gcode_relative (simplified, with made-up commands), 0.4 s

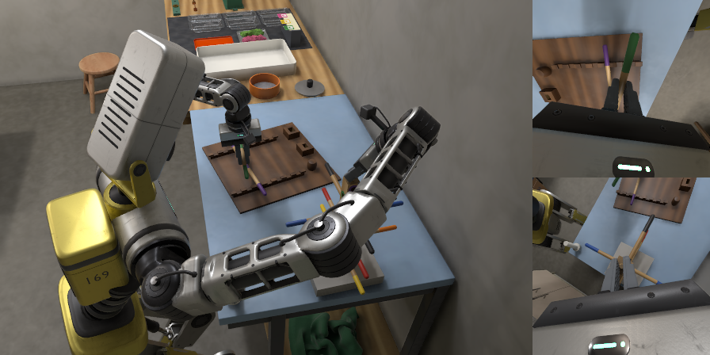R 496 -130 318, -24 48 -84, 89 45 0, 8. L 387 218 137, 6 -2 -100, -95 31 -7, 10. Base. Camera -23 -724 1005, 34 66 -68, 89 -45 0

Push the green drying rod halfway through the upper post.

T1 G91 G1 X0.0 Y0.0 Z0.0 A0.0 B0.0 C0.0 S0.0
T2 G91 G1 X-24.7 Y-43.0 Z42.3 A-1.1 B-3.1 C-15.9 S0.2
